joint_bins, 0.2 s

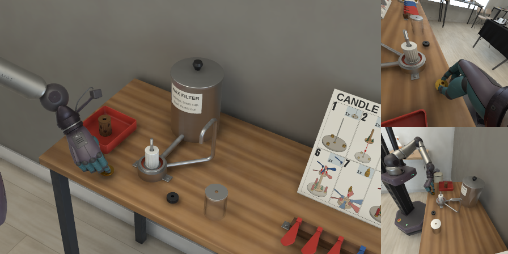R joints -86 72 -68 123 41 33 102, 433 42 29, 40 -4 -91, -9 -100 0, 5, tips 15 32 124, 16 60 126, 6 44 70, -10 40 62, -21 40 56. Torso joints 671. Base. Camera 97 -1059 1133, 37 67 -64, 89 -45 3

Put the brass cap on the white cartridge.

127 118 107 125 117 141 118 0 128 128 128 128 127 128 128 128 126 128 128 127 128 128 127 128 128 128 128
